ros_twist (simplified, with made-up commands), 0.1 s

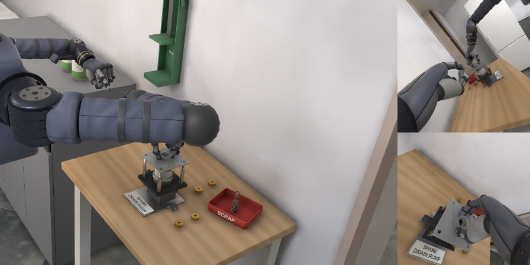R 496 -134 159, 0 -4 -100, 100 -7 1, 26, tips 15 27 124, 24 68 125, 6 68 125, -10 43 56, -22 42 51. L 502 222 200, 3 -64 -77, -3 77 -64, 0, tips 32 -78 95, 29 -109 121, 6 -40 64, -10 -38 59, -22 -37 55. Camera -302 -1082 958, 61 62 -50, 76 -64 12

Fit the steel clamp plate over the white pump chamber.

right_twist: {linear: {x: -0.004, y: 0.002, z: -0.025}, angular: {x: 0.00, y: 0.00, z: 0.00}}
right_gripper: {position: 0.011}
right_thumb: {thumb_x: 0.000, thumb_y: 0.000, thumb_z: 0.000}
right_index: {index_x: 0.000, index_y: 0.000, index_z: 0.000}
right_middle: {middle_x: 0.000, middle_y: 0.000, middle_z: 0.000}
right_ring: {ring_x: 0.000, ring_y: 0.000, ring_z: 0.000}
right_little: {little_x: 0.000, little_y: 0.000, little_z: 0.000}
left_twist: {linear: {x: 0.000, y: 0.000, z: 0.000}, angular: {x: 0.00, y: 0.00, z: 0.00}}
left_gripper: {position: 0.000}
left_thumb: {thumb_x: 0.000, thumb_y: 0.000, thumb_z: 0.000}
left_index: {index_x: 0.000, index_y: 0.000, index_z: 0.000}
left_middle: {middle_x: 0.000, middle_y: 0.000, middle_z: 0.000}
left_ring: {ring_x: 0.000, ring_y: 0.000, ring_z: 0.000}
left_little: {little_x: 0.000, little_y: 0.000, little_z: 0.000}
